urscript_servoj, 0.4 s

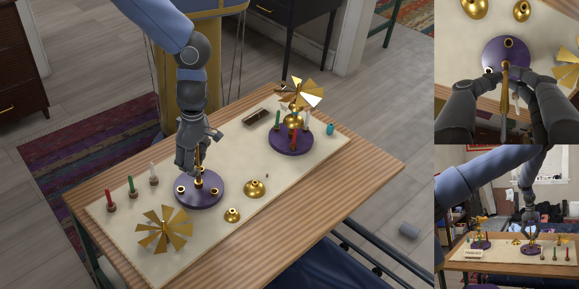R joints 116 28 -142 99 -49 17 -153, 792 -239 916, -1 -1 -100, 64 -77 0, 7, tips 0 -19 177, 15 13 179, -15 9 178. Torso joints 724. Base. Camera 1609 -456 1800, -68 24 -69, 33 95 0
servoj([2.0177, 0.4890, -2.4741, 1.7271, -0.8531, 0.2978, -2.6764])
rq_move(243)
set_thumb([0.000, -0.019, 0.177])
set_index([0.015, 0.013, 0.179])
set_middle([-0.015, 0.009, 0.178])
set_torso([0.724])
set_base([0.000, 0.000, 0.0000])

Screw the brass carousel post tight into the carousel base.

servoj([2.0025, 0.5031, -2.4410, 1.7287, -0.8845, 0.2829, -2.4954])
rq_move(255)
set_thumb([0.000, 0.001, 0.168])
set_index([0.015, -0.005, 0.171])
set_middle([-0.015, -0.004, 0.172])
set_base([0.000, 0.000, -0.0004])
